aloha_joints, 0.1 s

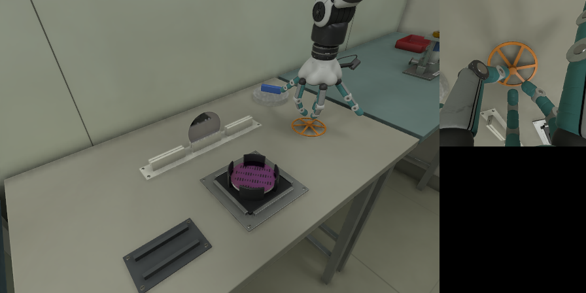R joints 14 52 94 1 33 -122, 605 -134 59, 0 0 -100, -30 95 0, 28, tips 0 -22 146, 112 -36 130, 13 18 147, -13 18 147, -113 -37 129. Torso joints 823. Base. Camera 199 421 440, 67 -41 -62, -54 -84 -4
[0.245, 0.907, 1.647, 0.009, 0.582, -2.129, 0.18, 0.000, -0.022, 0.146, 0.112, -0.036, 0.130, 0.013, 0.018, 0.147, -0.013, 0.018, 0.147, -0.113, -0.037, 0.129, 0.823, 0.000, 0.000, 0.000]

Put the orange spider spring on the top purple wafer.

[0.244, 0.920, 1.639, 0.009, 0.577, -2.127, 0.18, 0.000, -0.023, 0.146, 0.114, -0.037, 0.128, 0.013, 0.018, 0.147, -0.013, 0.017, 0.147, -0.113, -0.036, 0.128, 0.823, 0.000, 0.000, 0.000]
